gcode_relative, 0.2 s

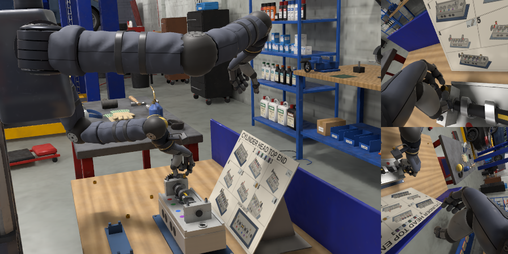R 640 -51 1234, 37 12 -92, -38 92 -4, 44, tips 15 17 124, 21 76 126, 4 76 125, -12 77 122, -27 78 110. L 472 115 927, 1 -1 -100, -84 -54 0, 6, tips 17 -32 106, 18 -62 108, 6 -43 74, -10 -40 66, -21 -39 60. Base. Camera 53 -1274 1452, 30 92 -23, 95 -32 -5

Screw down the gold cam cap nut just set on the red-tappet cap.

T1 G91 G1 X0.0 Y0.0 Z0.0 A0.0 B0.0 C0.0 S44.2
T2 G91 G1 X-0.3 Y0.4 Z0.1 A0.2 B0.2 C-0.8 S4.2
T2 M100 (index) 0.0 2.3 0.1
